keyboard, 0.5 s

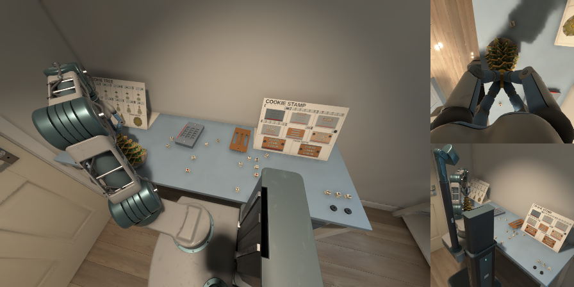R -473 478 474, 0 100 0, 84 0 54, 9, tips 0 -15 155, 13 0 155, 0 13 156, -14 0 156. Base. Head -78 50. Camera 703, 0 77 64, 100 0 0

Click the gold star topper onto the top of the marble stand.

> z27 thumb 0 -15 2 index 18 0 4 middle 0 18 4 ring -17 0 4
